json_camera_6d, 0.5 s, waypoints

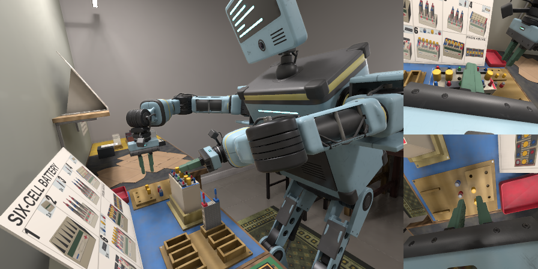R -218 141 779, 9 97 21, -89 18 -42, 23. L -63 115 660, -93 35 -13, -21 -20 96, 0. Base. Camera 408, -10 -97 -22
{"right": {"position": [-0.218, 0.141, 0.779], "rotation": [0.442, 0.149, -0.884, -0.892, 0.176, -0.416], "gripper": 0.023}, "left": {"position": [-0.063, 0.115, 0.660], "rotation": [-0.305, -0.917, -0.256, -0.212, -0.196, 0.957], "gripper": 0.000}, "base": [0.000, 0.000, 0.000]}

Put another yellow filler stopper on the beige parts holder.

{"right": {"position": [-0.132, 0.101, 0.719], "rotation": [0.443, 0.150, -0.884, -0.891, 0.181, -0.416], "gripper": 0.023}, "left": {"position": [-0.062, 0.128, 0.662], "rotation": [-0.348, -0.902, -0.254, -0.209, -0.189, 0.959], "gripper": 0.000}, "base": [0.000, 0.000, 0.000]}
